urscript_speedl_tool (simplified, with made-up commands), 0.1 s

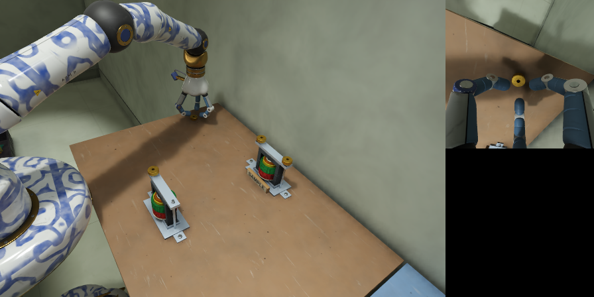R -62 554 855, 0 100 -1, 90 0 44, 35, tips 0 -26 132, 22 13 133, -22 13 133. Base. Camera 1430, 4 64 77, 100 -6 0

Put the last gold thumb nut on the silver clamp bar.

speedl(in_tool([0.008, -0.014, 0.012, 0.00, 0.00, 0.00]), a=5)
rq_move(191)
set_thumb([0.000, 0.000, 0.000])
set_index([0.000, 0.000, 0.000])
set_middle([0.000, 0.000, 0.000])
set_base([0.000, 0.000, 0.00])
